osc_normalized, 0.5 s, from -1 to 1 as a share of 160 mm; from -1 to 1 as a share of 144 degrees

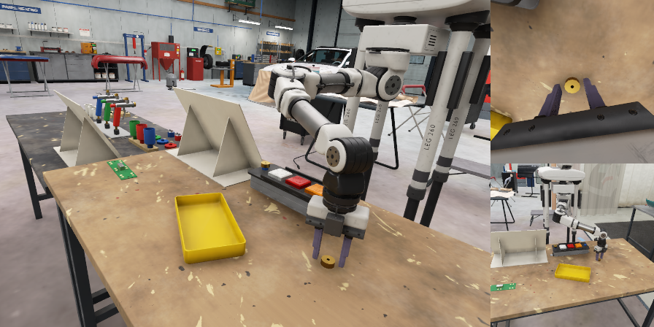R 746 209 21, 0 0 -100, -42 91 0, 42. Base. Camera 1220 461 407, -62 -70 -36, -76 65 6

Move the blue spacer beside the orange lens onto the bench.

[-0.091, -0.047, 0.531, 0.000, 0.000, 0.000, 0.39, 0.000, 0.000, 0.000]
